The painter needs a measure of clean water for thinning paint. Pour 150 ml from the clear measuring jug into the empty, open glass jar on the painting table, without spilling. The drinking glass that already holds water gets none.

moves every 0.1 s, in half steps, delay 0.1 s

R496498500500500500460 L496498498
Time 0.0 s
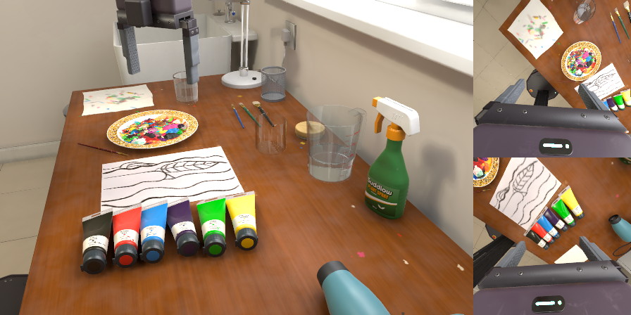C529 R464550413500600500587500450110e404442449 L393529544500600500587500450110e318459524

R498498498498498502460
R498498498492494506460
R498500498487490511500
R500498500481488517460
R502498498473486524460
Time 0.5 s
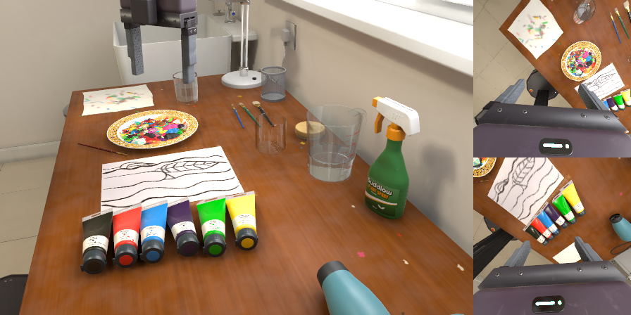C529 R464551412494600492589502455083e405444453 L393529544500600500587500450110e319459524

R506496496466482528460
R508496496460478530471 L496500498
R508494496458478533500
R510492497456480533500
R514492497452480531500
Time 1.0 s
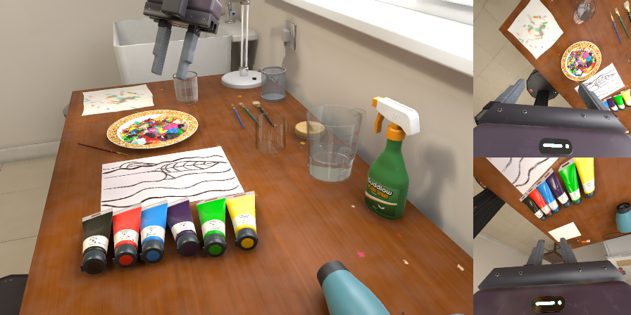C529 R467550412471585455594515469032e412457469 L393529544500600500587500450110e318459524

R518492497452482529500
R520490499452482527500
R522490499449480525500
R524490501449478523500
R530488504449476519500
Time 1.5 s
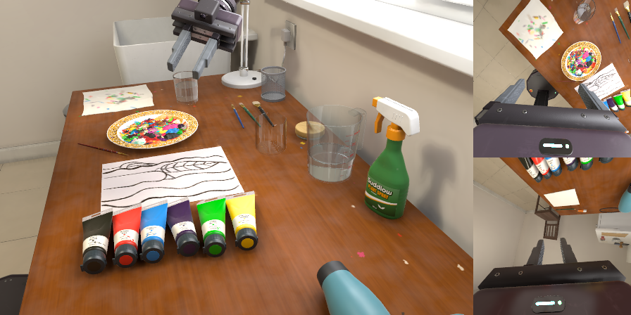C529 R473548412466545417593527476032e416484487 L393529544500600500587500450110e318459524

R534490506449472517500
R537492508451468515500
R537494512453466513500
R539498516457460511500
R543502517461456510500
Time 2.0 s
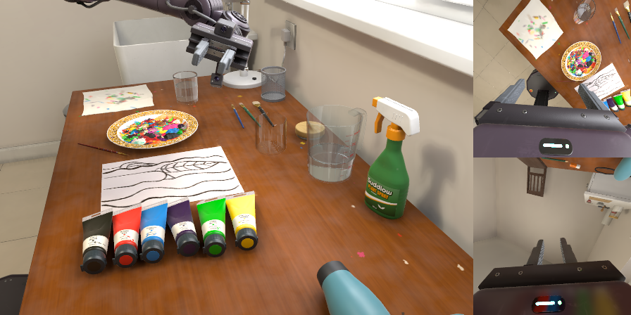C529 R484546415490497401594532489032e409519495 L393529544500600500587500450110e318459524

R545500517465452510500
R549502519469450512500
R549502523473448516500
R550502527475448518500
R550504529475448518500
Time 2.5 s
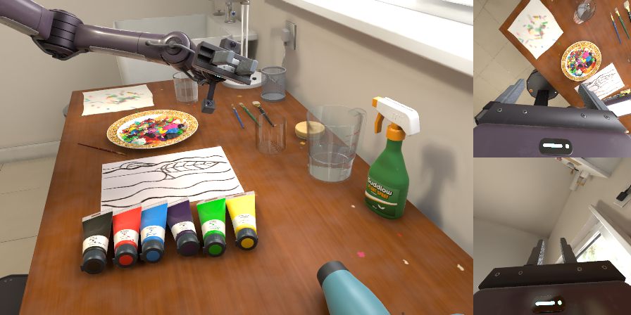C529 R498547421537470412587545521032e392548490 L393529544500600500587500450110e318459524

R548504527475448520500
R544506525473450524500
R540508526469454526500
R536510526465458524500
R531512524463460524500
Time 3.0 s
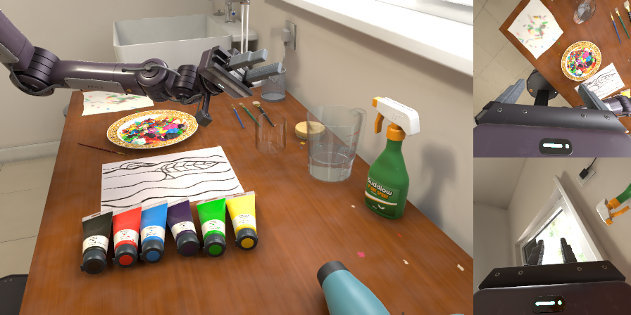C529 R511550429578464449559570540032e380565477 L393529544500600500587500450110e319459524

R527512522459464524500e487548419
R523510521455468521500e493542414
R519512521451470517500
R517514521449472515500
R517514521447474511500
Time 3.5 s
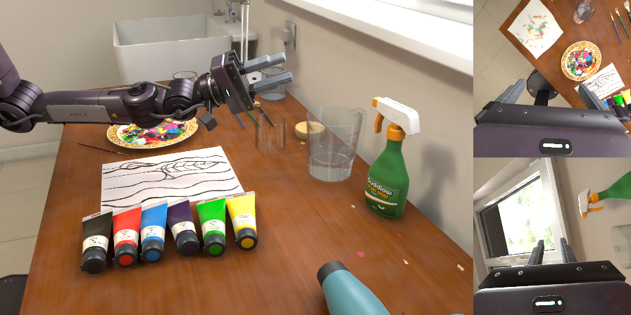C529 R518555436595469491532593519032e376577456 L393529544500600500587500450110e319459524

R517514521444476505500
R515516521444478501500
R515518519446478497500
R513518519446476493500
R511518517447476491500
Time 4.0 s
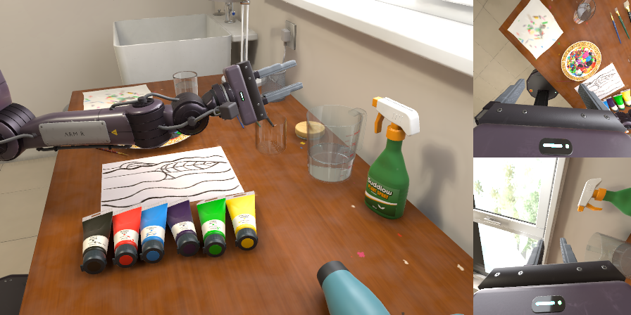C529 R523561442593476526530592475032e381581431 L393529544500600500587500450110e319459524

R509518519449474489500
R507518520449472487500
R505520518451472485500
R505520516453472485500
R503520516455472485500
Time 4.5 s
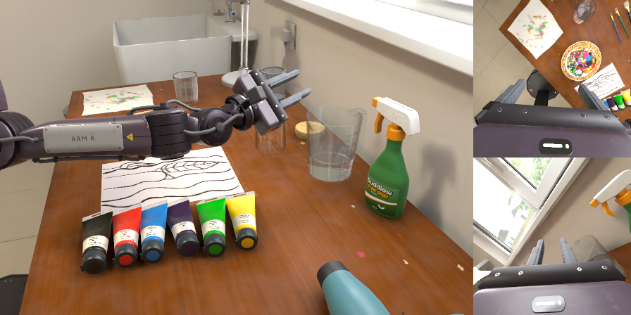C529 R526567447580486558551566445032e392574407 L393529544500600500587500450110e318459524

R501518516457472487500
R499518514457474489500
R499518514457474489500
R497518514459474488500
R499518512459474490500
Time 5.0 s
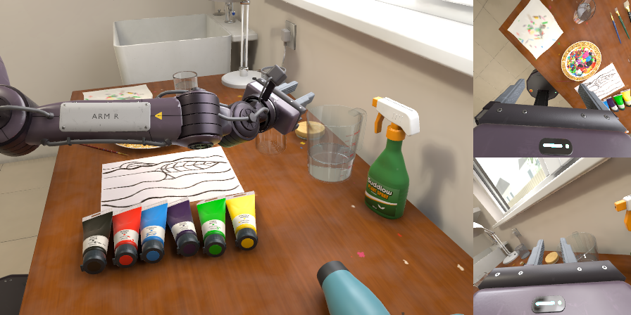C529 R527573452561506579573534441032e406559392 L393529544500600500587500450110e318459524

R499518510461476490500
R499516510461478490500
R501518510461482492500
R502516508464484494500
R500514504468488494500
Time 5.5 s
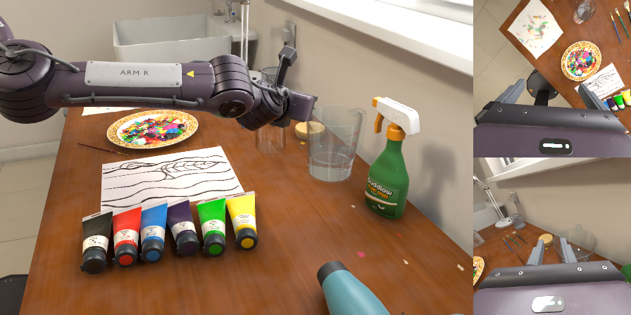C529 R528579455546532583586506450032e419542388 L393529544500600500587500450110e318459524

R500510502474490496500
R498510500480492497500
R498504500486496497500
R496502500492498498500
hold
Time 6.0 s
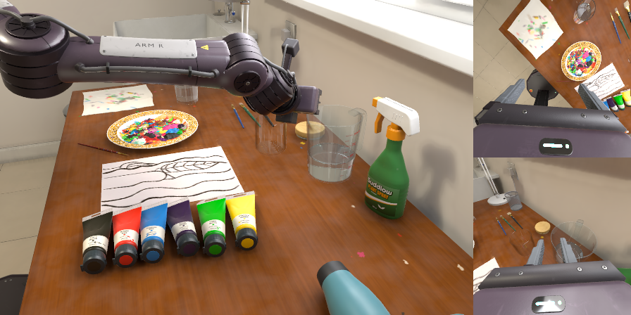C529 R529582455541547578590493457032e425533389 L393529544500600500587500450110e318459524

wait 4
R494496498
R492494498
hold
R494494500
hold
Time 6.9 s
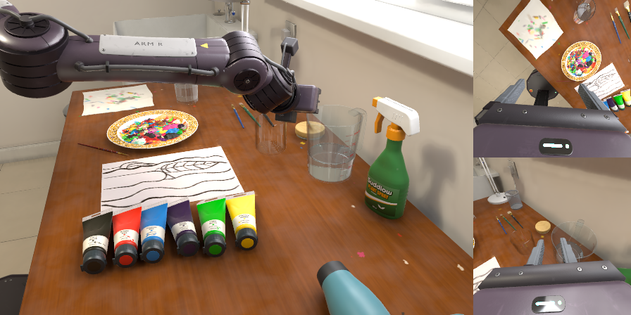C529 R528582455541547578590493457032e425533389 L393529544500600500587500450110e318459524

hold
R498502504
R503508512
R507514524
R512522531500498500500
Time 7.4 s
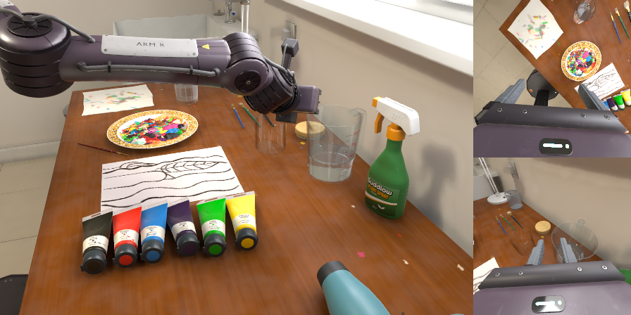C529 R529583457541547578590493457032e426533390 L393529544500600500587500450110e318459524

R514526533
R514524529
R507518522
R501508514
R496502504
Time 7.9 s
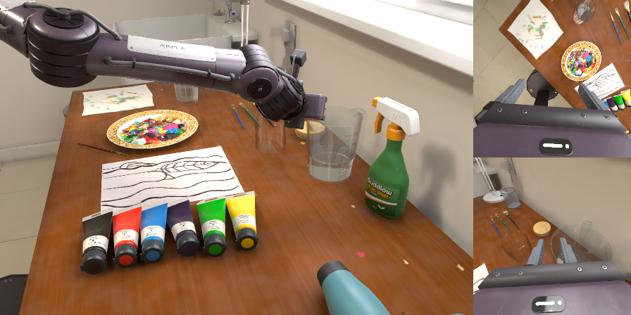C529 R534590465540547579591493458032e432533399 L393529544500600500587500450110e318459524

hold
hold
R494498500500500498468
hold
hold
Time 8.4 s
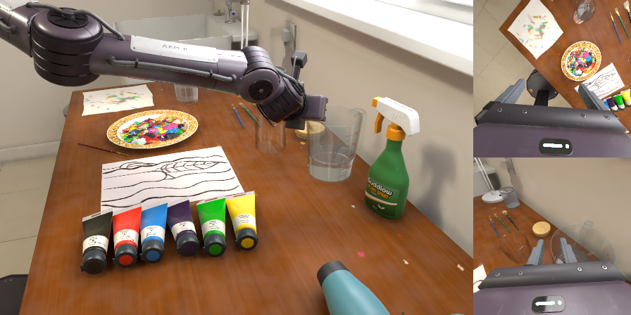C529 R534591466540547579591493458032e432534401 L393529544500600500587500450110e318459524

hold
hold
hold
hold
hold
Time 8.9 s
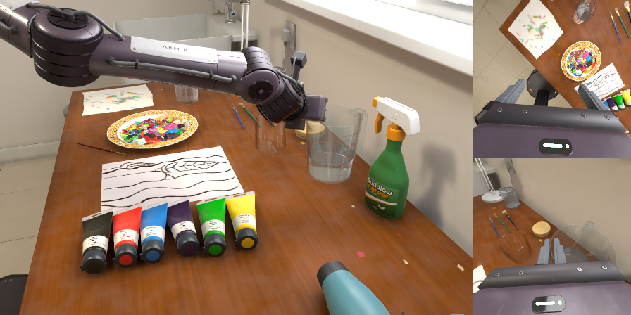C529 R534591466540547579591493458007e432534401 L393529544500600500587500450110e318459524

hold
hold
hold
hold
R492496498
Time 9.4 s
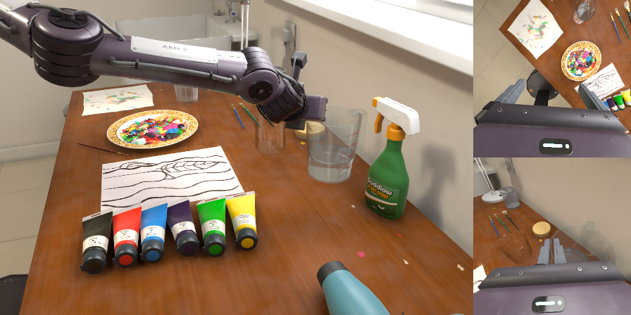C529 R534591466540547579591493458006e432534401 L393529544500600500587500450110e318459524

hold
hold
R492496500500506500500
R494496502500514500500
R494494506500520500500
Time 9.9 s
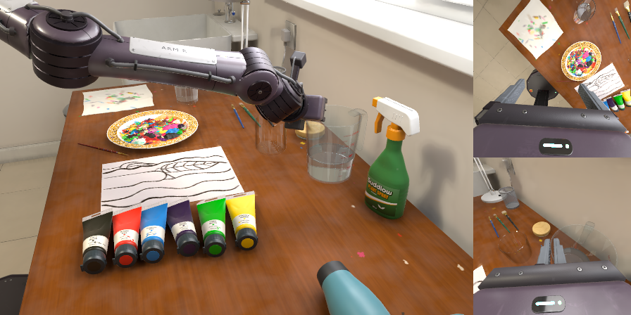C529 R534591466542547578590493456006e431535399 L393529544500600500587500450110e318459524

R496494508500528500500
R500494508502532498500
R502494508502534498500
R504492508502534498500
R506492508500534498500
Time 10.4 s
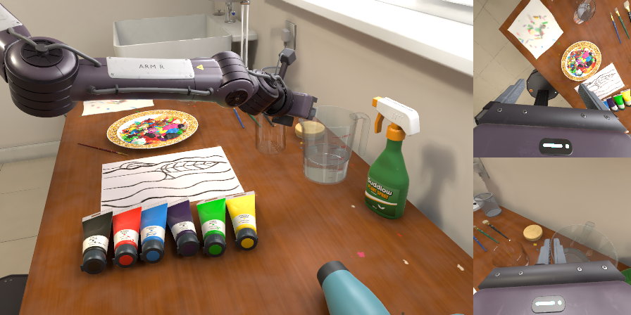C529 R535591468561547564575493434006e423544394 L393529544500600500587500450110e318459524

R506492506500534498500
R504492504500534498500
R504492502500534498500
R506492502502534498500
R506492502500532498500e506514528
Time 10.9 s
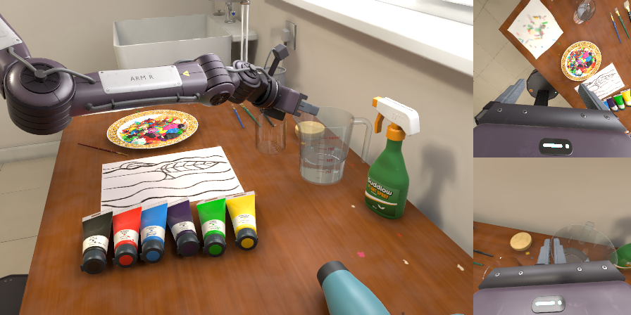C529 R537591469578548540548493413006e419552398 L393529544500600500587500450110e318459524

R506492500500532498500e510510529
R506492496500534498500
R504496496500534498500
R504494496500534498500
R506494494498534498500
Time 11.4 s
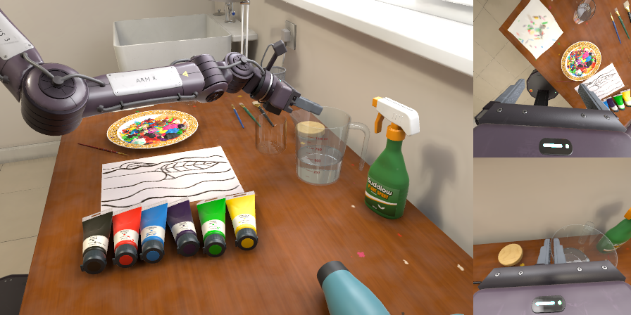C529 R540591469587547512517494402006e420556406 L393529544500600500587500450110e318459524

R506494492498534498500
R504494492500534498500
R504496492500534500500
R503496490498534500500
R501496488498534500500
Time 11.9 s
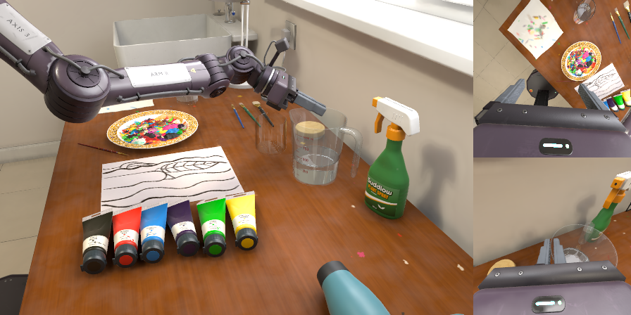C529 R542591467587547483484494401006e425555419 L393529544500600500587500450110e318459524

R501496486500534500500
R501496486500534500500
R499496486500532500500
R497496490498524500500
R496496494498516500526
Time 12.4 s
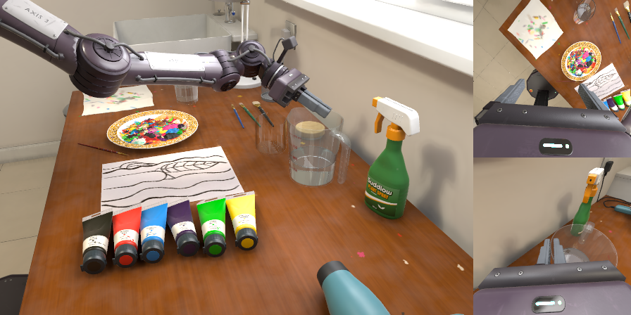C529 R544591464577547456454494412006e431550436 L393529544500600500587500450110e318459524

R496496494
R496496496
hold
hold
hold
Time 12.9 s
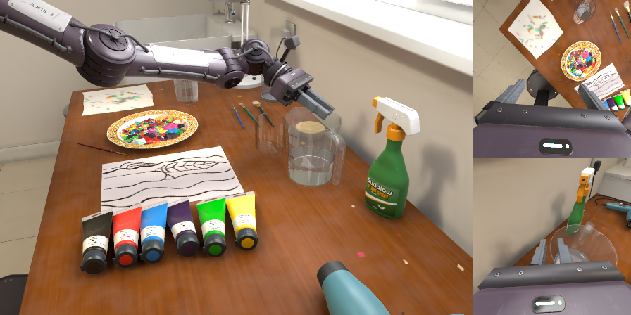C529 R544591463573547451448493415029e431548441 L393529544500600500587500450110e318459524

hold
hold
hold
hold
hold
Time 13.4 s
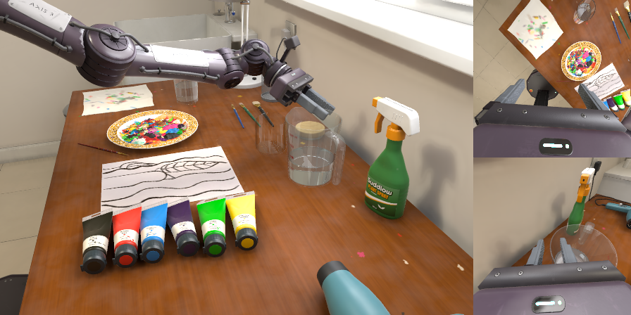C529 R544591463573547451448493415032e431548442 L393529544500600500587500450110e318459524

R498496498
hold
R496496498
hold
hold
R488486501
